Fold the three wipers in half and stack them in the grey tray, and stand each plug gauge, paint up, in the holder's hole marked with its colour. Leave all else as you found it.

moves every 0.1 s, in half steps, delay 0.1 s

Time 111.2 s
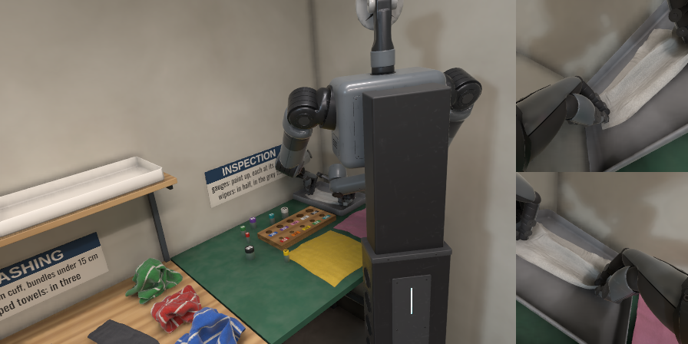C520 R576692628487598515571499570000t516538624i524553625m506544571r487541563e634625550 L543692666494599514422504438000t516458625i524449625m506456575r487460567e518615564

Rm500500497r500500497
Rm500500497 Lm500500497r500500497
Rm500500497r500501497 L500502500m500500497r500500497
Rm500500497 Lm500500497
Rm500500497 Lm500500497r500500497
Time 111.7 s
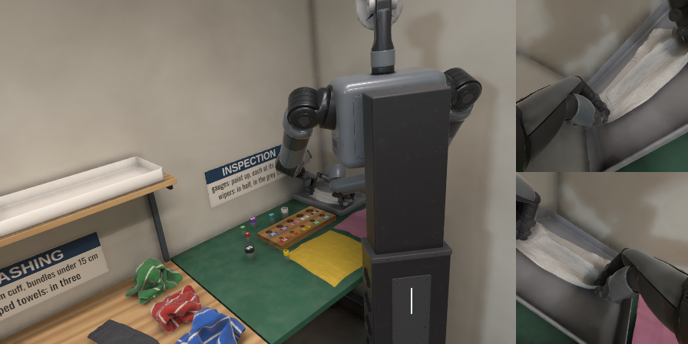C520 R576692628487598515571499570000t516538624i524553625m506544566r487541558e634625550 L542692666495599514422504438000t515457623i524450625m506456570r487460562e518615564

Rm500501498r500501499 Lm500500497
L498504501m500500497r500499497
Lm500500497
L500502500m500500497r500499498
Lm500499498r500499498
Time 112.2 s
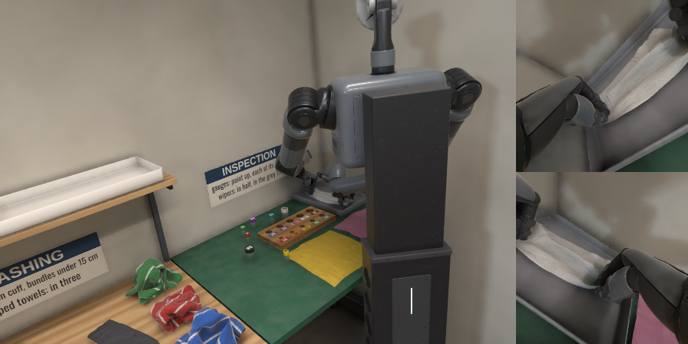C520 R576692628487598515571499570000t516538624i524553625m506545563r486543556e634625550 L542692666495599514422504438000t515457623i524450625m506456566r487459558e518615564

hold
Lr500499499
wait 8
L500494500t504482494i498518492m500501501r500500501
L499486498500500497500t505477490i498523488m500501502r500501502
L500482500502498496500t504487495i499512494m500501504r500501504
